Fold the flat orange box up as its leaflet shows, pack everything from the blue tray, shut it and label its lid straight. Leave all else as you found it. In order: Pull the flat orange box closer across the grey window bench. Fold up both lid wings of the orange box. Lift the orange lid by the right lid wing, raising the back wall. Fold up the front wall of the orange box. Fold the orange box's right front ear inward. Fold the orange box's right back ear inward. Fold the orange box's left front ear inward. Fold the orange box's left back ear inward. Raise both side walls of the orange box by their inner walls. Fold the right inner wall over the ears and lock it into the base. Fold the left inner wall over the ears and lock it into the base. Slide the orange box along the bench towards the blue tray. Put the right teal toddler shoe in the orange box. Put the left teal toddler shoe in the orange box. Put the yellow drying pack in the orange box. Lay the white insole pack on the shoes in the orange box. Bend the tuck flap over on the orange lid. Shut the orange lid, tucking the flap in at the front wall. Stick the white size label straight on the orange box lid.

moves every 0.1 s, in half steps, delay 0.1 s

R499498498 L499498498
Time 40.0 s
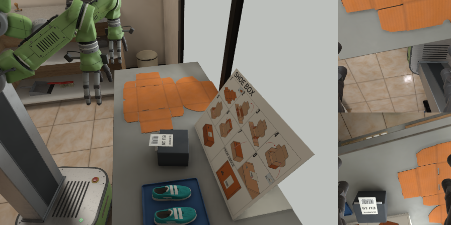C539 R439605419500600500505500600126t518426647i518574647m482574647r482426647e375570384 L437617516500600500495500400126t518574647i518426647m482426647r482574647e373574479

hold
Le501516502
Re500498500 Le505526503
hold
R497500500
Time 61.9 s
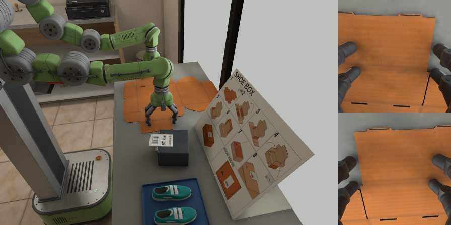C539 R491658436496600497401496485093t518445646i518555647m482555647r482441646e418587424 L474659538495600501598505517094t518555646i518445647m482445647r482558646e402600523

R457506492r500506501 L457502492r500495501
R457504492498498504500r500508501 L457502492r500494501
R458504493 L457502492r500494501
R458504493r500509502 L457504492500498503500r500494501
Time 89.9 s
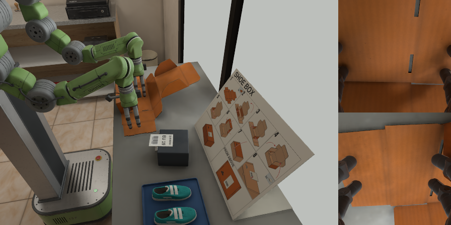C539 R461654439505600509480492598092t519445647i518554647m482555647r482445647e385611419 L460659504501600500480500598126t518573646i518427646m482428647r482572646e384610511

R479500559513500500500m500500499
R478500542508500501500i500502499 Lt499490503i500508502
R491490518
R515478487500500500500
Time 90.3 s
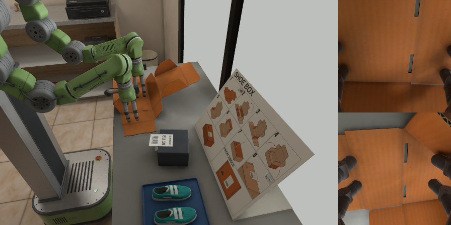C539 R457653449504599516480485597092t519445647i518554647m482554647r482445647e384612420 L460659504501600500480500598126t518573646i518427646m482428646r482572646e384610511

R546466459493500501500i500502500 Li500508503
R567458439490500503500i500502500
R573450434485500504500i500501500 Lt499490504
R579454445482498507500i500499500
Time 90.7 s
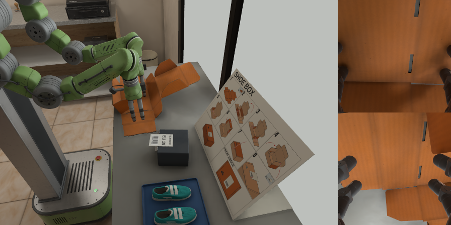C539 R467646440502599511480489597095t519445647i518556646m482555646r482445647e392608420 L459659504501600500480500598126t518573646i518427646m482428646r482572646e384610511

R590464464484498508500 Lt499489504
R602480485484500508500 Li500508503r500499501
R609494506485500507500
R611504517488500507500 Lt499489503
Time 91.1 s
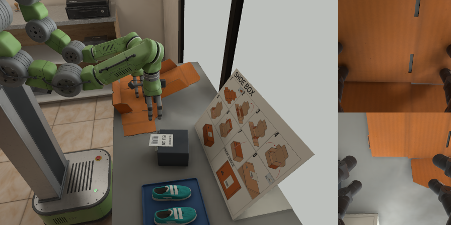C539 R486639433496600500480499598094t519445647i518555646m482555646r482445647e412597422 L460659504501600500480500598126t518573647i518428646m482428646r482572647e384610511

R609510521490500506500 Li500509503
R582532517488500507500e590438527
R539568512486500509500e556456524
R494582505486502509500e518496516 Le491508502
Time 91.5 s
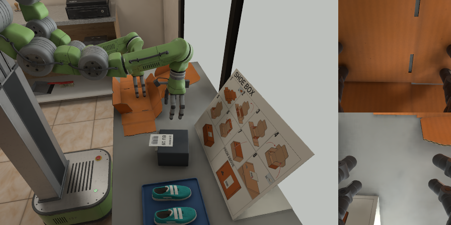C539 R505644436487599491479506598094t519445647i518555646m482555646r482445647e436584427 L460659504500600500480500598126t519572647i518428646m482428646r482572647e384610511

R465564498491502508500
R448534491
R440516487500500503500 Lt499489502
R436508488501500502500 Lr500498500
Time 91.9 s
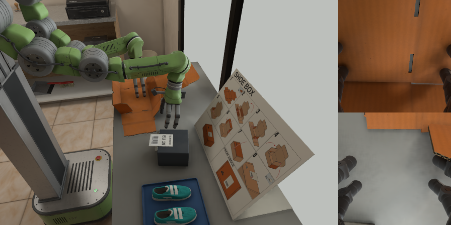C539 R497655434482597486480510597094t519445647i518555646m482555646r482445647e435586429 L460659504501600500480500598126t519572647i518428646m482428646r482572647e384610511

R437504493504500499500
R435502500509500495500 Lt499489503
R434500508512498490500 Lm500502501
R435498515515498490500 Li500510504
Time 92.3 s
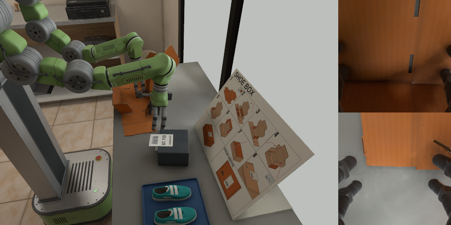C539 R484655433485598491480506598093t519445647i518555646m482555646r482445647e420595425 L460659504501600500480500598126t518572646i518427646m482428646r482572646e384610511

R437498521518500490500
R446496529519500492500 Lt499489504r500498501
R456494541519500495500
R473492551518500493500i500502501
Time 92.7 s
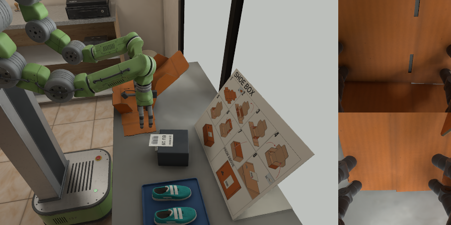C539 R472654438494600503480495598093t519445647i518554646m482554646r482445647e403603422 L460659504501600500480500598126t518572646i518428647m482428647r482572646e384610511

R486494558518500490500i500501500 Li500510503
R500496562517502489500m500502500
R510500562512502490500
R513502549509502492500
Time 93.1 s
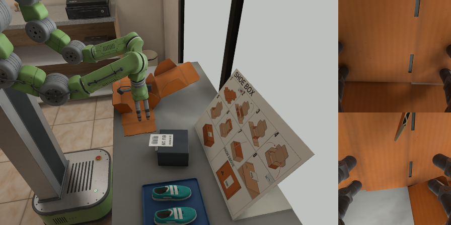C539 R470653451501599515480485597094t519445647i518555647m482554646r482445647e397607422 L460659504501600500480500598126t518572647i518428647m482428647r482572646e384610511

R508500525
Rm500502500
hold
R502502499m500502500
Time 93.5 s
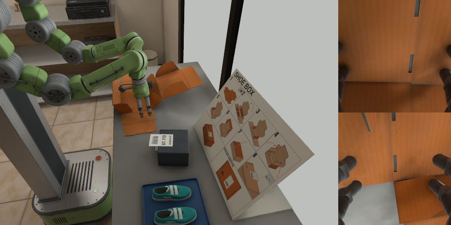C539 R471653456504598518480483597094t519445647i518555646m482555647r482445647e397608424 L460659504501600500480500598126t518572647i518428647m482428647r482572646e384610511

Lr500499501
hold
Li500510502
R500502500
Lr500498501
Li500510503
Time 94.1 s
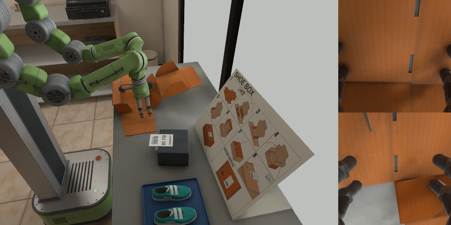C539 R471653456504598518480483596094t519445647i518555646m482556647r482445647e397608423 L460659504501600500480500598126t518572647i518428646m482428647r482572647e384610511

R501502502 Lm500501500
R498502501 L494522502
R484498503493500498500m500499500 L494502502
R468494506487500497500t500497500i500502500m500502500r500497500 L494480502498500501500t500491502i500509502m500504501r500497500
R465492508486500499500 L493460504499498498500t500495501i500509502m500509503r500493502
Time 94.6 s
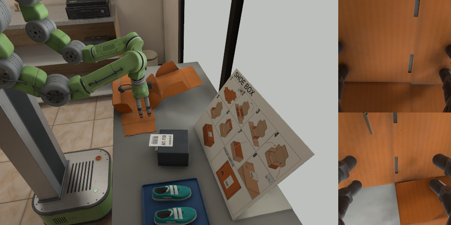C539 R470653455504599517480484597094t519445647i518555646m482556647r482445647e395609423 L459659504500600500480500598123t518569648i518430647m482428646r482572647e384610511

R470496507490500501500i500502500m500503500 L491446505499498496500t501490502i500519503m500524505r500478505
R478500505493498501500t500497500i500504500m500504500r500497500 L485450507501500494500t500479502i500535502m500540503r500461504
R487502503493498501500t500498500i500503500m500502500r500498500 L482462507502500496500t500503497i500496497m500497497r500503497
R494504505494500502500t500495500i500505500m500504500r500495500 L484468508502500496500t500509496i500488496m500488496r500513495
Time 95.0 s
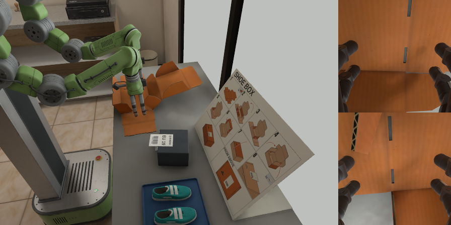C539 R464652457505599509480492598099t519442647i518558647m482559647r482442647e391609424 L458650505502600500479500598087t518554651i518452651m482450651r482551652e382607511

R495504507495500504500t500498500i500502500m500501500r500498500 L483470511502500496500t500510496i500484496m500485496r500517495
R495504507495500504500t500495500i500505500m500505500r500494500 L477470516502500496500t500498499i500497498
R494504505496500501500t500499500i500502500m500502500r500498500 L468468524503500497500t500493500i500502499r500499499
R494502505496500501500t500494500i500506500m500506500r500494500 L452470540506500498500t500495500m500503500r500497500
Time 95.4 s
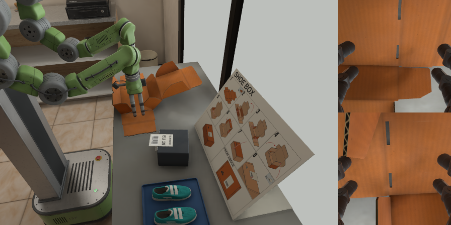C539 R463653458502600505480496598108t519438647i518562647m482562647r482438647e392608425 L454643508506600501479500598101t518560647i518443647m482442647r482561647e378606512

R494502505496500501500t500499500i500502500m500502500r500499500 L440476553509500498500m500502500r500496500
R494502505496500501500t500494500i500506500m500506500r500494500 L434480558512500498500r500496500e437488506
R494506505497500503500t500499500i500501500m500501500r500499500e505502506 L432484556512500498500i500503500m500502500r500498500e433488504
R495510504497500503500t500494500i500505500m500505500r500495500 L427490550510500497500t500492501i500515501m500513501r500488501
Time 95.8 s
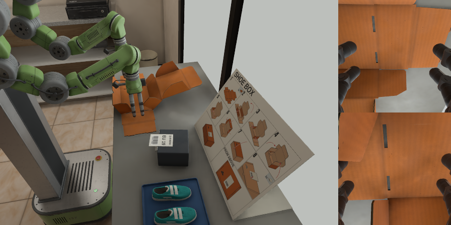C539 R462654459501600501480499598117t519434647i518567647m482567647r482433647e393607426 L443637518509599507479495598095t518555647i518445647m482444647r482557647e366604514

R496518501 L421498540507500496500t500499500i500503500m500502500r500497500
R498522501 L414500525506500495500t500501499i500496499m500498499r500500499
R497528500r500499500 L408506514506502492500t500504499i500492499
R499530498 L407510507505502491500
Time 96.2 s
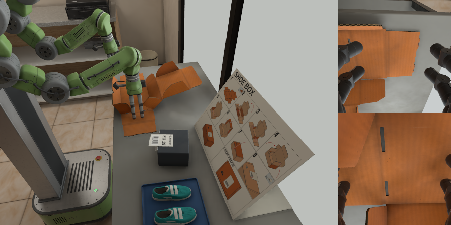C539 R462657460500600500480500598126t519428647i518572647m482572647r482428647e393609427 L427636527513599512479491597087t518553647i518450647m482449647r482552647e348605513

R499530498 L413510505504500492500
R497532497t499501500 L447508502502500496500r500501500
Rt499502500 L484506500
hold
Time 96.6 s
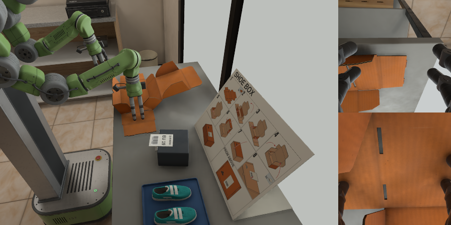C539 R462659460501600501480500598126t519426646i518572646m482572647r482427646e394609427 L409637528520597514480490597093t518555646i518446646m482445646r482554646e328605510

Rt499503501
Rt499504502r500502501
hold
Rr500503501 L507502499
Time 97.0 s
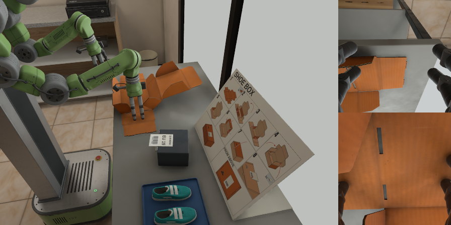C539 R462659460501600501480499598126t519426646i518572646m482572647r482427646e393609427 L409637528519597514480490597093t518555646i518446646m482445646r482555646e328605510

Rt499505502 L511504501
hold
hold
Rt499506502r500503501
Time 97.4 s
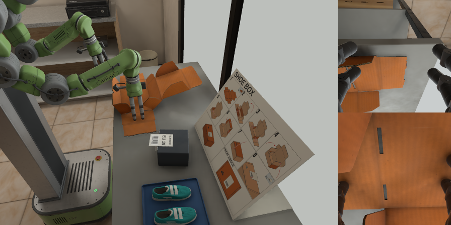C539 R462659460501600500480500598126t519426646i518572646m482572647r482427646e393609427 L410638528519597514480490597093t518555646i518446646m482445646r482555646e328606510

hold
L506504501
Rt499506502i500499501 L508524501
Rm500499500 L514550501
Rt499507502r500503501 L515568503
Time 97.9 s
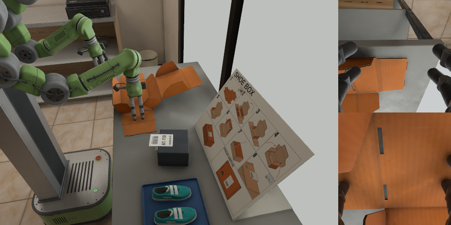C539 R462659460501600500480500598126t519427646i518573646m482573646r482428646e394609427 L411641528519597514480490597093t518555646i518446646m482445646r482555646e328606510

L517570504
Rr500504501 L526556507
Rr500504502 L542540509500500497500
Rt499507503 L556522514499500498500
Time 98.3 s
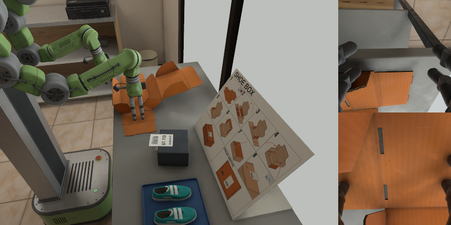C539 R462659460501600500480500598126t519427646i518573646m482573646r482428646e394609427 L415654529519597514480490597093t518555646i518446646m482445646r482555646e329611510

Ri500498502m500498501 L566508513496500501500
Rt499508503 L569500505492500506500
Ri500497501 L571498498489498509500
L570496491486498512500
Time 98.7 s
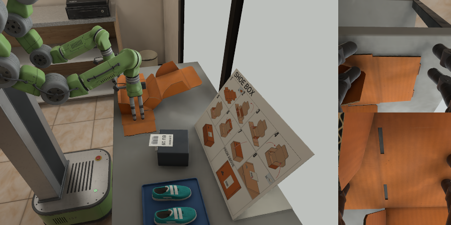C539 R462659460501600500480500598126t519427647i518573647m482572646r482428647e394609427 L427656531517598510480493598093t518555646i518446646m482445646r482555646e342614511

Rm500498501 L568494485483500511500
L562494474481500511500m500499500
L556494464481500508500
L541496453481500503500
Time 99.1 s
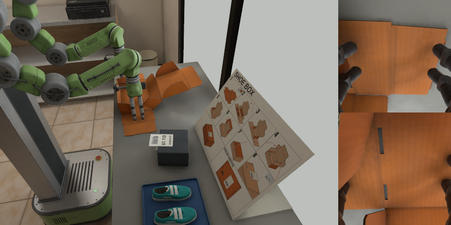C539 R462659460501600500480500598126t519427647i518573646m482572646r482428647e393609427 L440654526509600498480504598093t518555646i518446646m482446647r482555646e361613515

Rt499509502 L526498444482500497500
Ri500496502 L510500440486500496500i500498500
L497502437489500496500
L476506447
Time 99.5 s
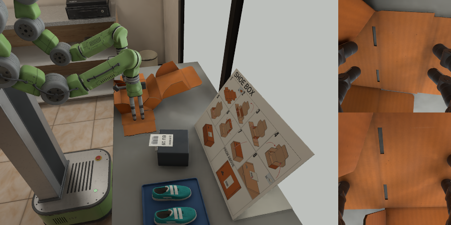C539 R462659460501600500480500598126t518427646i518573646m482572646r482428647e393609427 L444654514510599487480514597093t518555646i518446646m482445647r482555646e366613515

Rt499509503m500497501 L462508464496500498500i500498500
L480498498498500501500
Ri500495502 L517486533501500502500i500498500
L546474561505500503500
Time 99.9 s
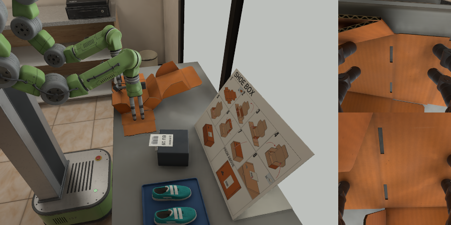C539 R462659460501600500480500598126t518428646i518573646m482572646r482428647e393609427 L439653510511598486480516597094t518555646i518444647m482445647r482555646e359614514

L558466576508500506500
Rt499510503i500495502 L558456585510500509500i500501500
L550450588512502511500
L559456581513502513500
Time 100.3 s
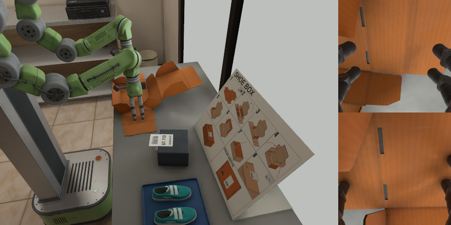C539 R462659460501600500480500598126t518427646i518573646m482572646r482428647e393609427 L450645526506599491479510597095t518555646i518444647m482445646r482555646e373609517

Ri500494502m500497502 L578468568513500515500
L598484551512500514500
L609498537509500511500
L614508527509500511500e615446519
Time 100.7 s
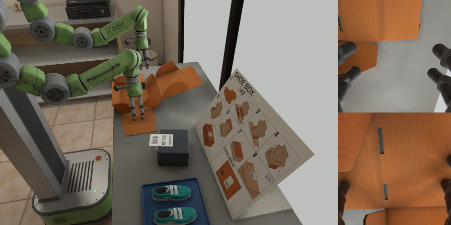C539 R462659460501600500480500598126t518427646i518573646m482572647r482428647e393609427 L466639540496600498480501598094t518555646i518445647m482445646r482555646e394598523

L611514524509500511500
Rt499511504i500494502 L577544514507498512500
Rm500497501r500504502 L534580503507498515500
L491582492506500513500
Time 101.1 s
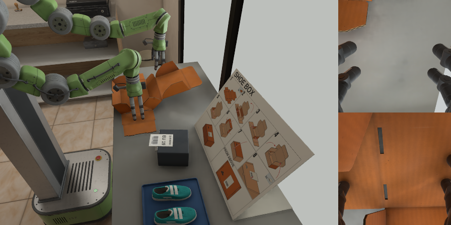C539 R462659460501600500480500598126t518427646i518573646m482572647r482428647e393610427 L483645544484599503479494598094t518555646i518445647m482445646r482555646e417586527

L464556488505500509500
Ri500494502r500505501 L444532486502498506500
L439516486
Rm500496500 L439508483497500500500
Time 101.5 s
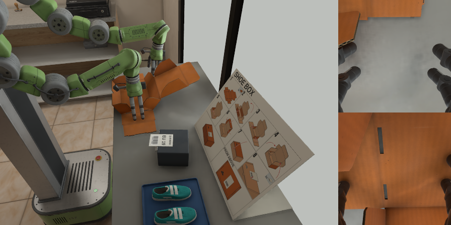C539 R462659460501600500480500598126t519427647i518572646m482572647r482428647e393610427 L475655542478597505479490597094t518555646i518445647m482445646r482555646e415590525

Rt499512503i500493502 L439506480496502495500
L441504473492502491500
L445502465493502488500
L450498459490500485500
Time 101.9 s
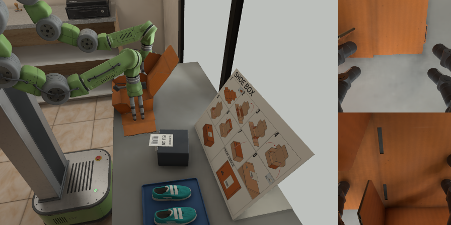C539 R462659460501600500480500598126t519427646i518573646m482572646r482428646e394609427 L462655538484599502479495598094t518555646i518445647m482445646r482555646e400600522

Rm500496502 L453498456489500483500
L465498449486500486500
Ri500492503 L480496441484500487500
Rt499513503m500496502r500504502 L501494439486500486500
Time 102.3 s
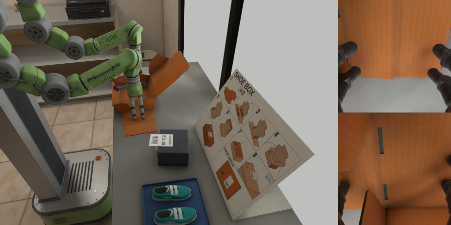C539 R462659460501600500480500598126t519427646i518573646m482572646r482428646e394610427 L453654528496600494479505598093t518555646i518446647m482446647r482555646e383607519

L517494442487500485500
L532498448490498485500
Rm500496502 L544504453493498488500
Ri500491504 L554510471495500494500m500498500
